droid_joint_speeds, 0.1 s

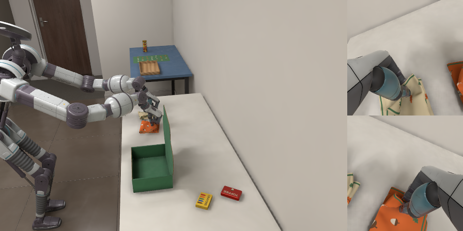R joints 91 27 -75 69 51 -64 59, 920 -99 30, -13 17 -98, 97 -18 -16, 0, tips 22 48 154, 26 66 156, 9 56 79. L joints 78 17 -45 66 34 -74 43, 928 86 29, -16 -18 -97, -97 -15 18, 0, tips 21 -50 154, 24 -68 156, 9 -56 79. Torso joints 465. Base. Camera 795 -1890 1041, 13 87 -47, 99 -16 -3

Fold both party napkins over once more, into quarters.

[0.01, -0.02, 0.01, -0.05, 0.01, 0.01, -0.03, 1.00, 0.000, 0.000, 0.000, 0.000, 0.000, 0.000, 0.000, 0.000, 0.000, 0.00, 0.00, 0.00, 0.01, 0.00, 0.00, 0.00, 1.00, 0.000, 0.000, 0.000, 0.000, 0.000, 0.000, 0.000, 0.000, 0.000, 0.000, 0.000, 0.000, 0.00]
